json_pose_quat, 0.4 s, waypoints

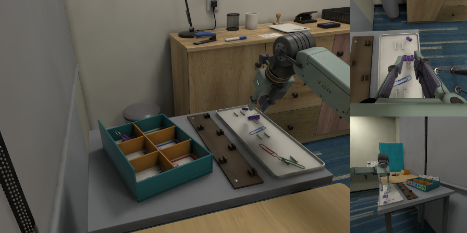R 549 -228 64, -4 -57 -82, -100 8 0, 26. Base. Camera 991 465 441, -23 -86 -46, -96 28 -5
{"arm": {"position": [0.549, -0.228, 0.064], "rotation": [0.220, 0.646, -0.702, 0.205], "gripper": 0.026}, "base": [0.000, 0.000, 0.000]}

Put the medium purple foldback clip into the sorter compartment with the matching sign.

{"arm": {"position": [0.549, -0.233, 0.042], "rotation": [0.220, 0.646, -0.701, 0.206]}}
